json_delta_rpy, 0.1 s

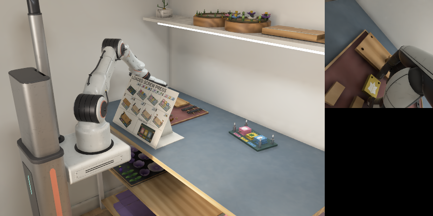R 720 384 28, 1 -21 -98, 100 -3 2, 33, tips 21 29 176, 21 104 178, 9 62 105, -14 57 94, -31 56 85. Base. Camera -478 -1168 799, 57 72 -38, 78 -62 -1

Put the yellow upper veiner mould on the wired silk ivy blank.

{"arm": {"position": {"x": -0.4, "y": -0.1, "z": 1.1}, "grip": 0.18, "thumb": {"thumb_x": 0.1, "thumb_y": 3.0, "thumb_z": -0.1}, "index": {"index_x": 0.0, "index_y": -2.5, "index_z": 0.0}}}
